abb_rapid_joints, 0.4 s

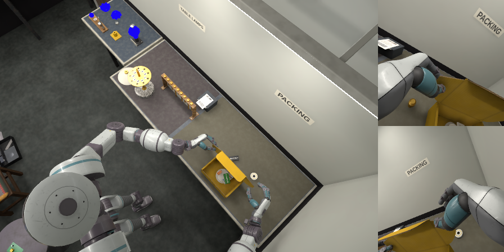R joints 86 57 -105 81 42 24 103, 812 -265 268, 20 90 -39, 96 -9 27, 46, tips 21 25 153, 30 91 155, 6 91 154. L joints 33 37 -44 107 -8 -42 127, 744 82 177, 56 -71 -43, -80 -60 -4, 0, tips 21 -47 153, 30 -64 155, 6 -69 155. Torso joints 561. Base. Camera 427 -227 1711, 14 32 -94, 89 -46 -2
T_ROB_R: MoveAbsJ [86.3,57.4,-105.4,80.8,41.7,23.9,103.4], vmax, fine, tool0;
T_ROB_R: g_MoveTo 45.6;
T_ROB_R: Set_thumb [21.4,24.8,153.0];
T_ROB_R: Set_index [29.7,90.6,154.6];
T_ROB_R: Set_middle [5.8,90.9,154.5];
T_ROB_L: MoveAbsJ [32.8,36.5,-44.4,106.7,-8.2,-42.0,126.7], vmax, fine, tool0;
T_ROB_L: g_MoveTo 0.0;
T_ROB_L: Set_thumb [20.9,-46.9,152.8];
T_ROB_L: Set_index [30.3,-64.3,154.7];
T_ROB_L: Set_middle [5.6,-68.7,154.5];
Set_torso [561.2];
Set_base [0.0,0.0,0.0];

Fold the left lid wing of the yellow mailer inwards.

T_ROB_R: MoveAbsJ [97.6,55.5,-118.3,81.9,39.7,15.8,120.6], vmax, fine, tool0;
T_ROB_R: g_MoveTo 45.4;
T_ROB_R: Set_thumb [21.3,24.9,153.0];
T_ROB_R: Set_index [29.8,91.0,154.1];
T_ROB_R: Set_middle [5.8,91.3,154.2];
T_ROB_L: MoveAbsJ [32.8,36.5,-44.4,106.7,-8.3,-42.0,126.7], vmax, fine, tool0;
T_ROB_L: Set_thumb [21.1,-60.2,148.1];
T_ROB_L: Set_index [29.1,-55.1,151.6];
T_ROB_L: Set_middle [5.8,-65.7,153.2];
Set_base [0.0,0.2,0.0];
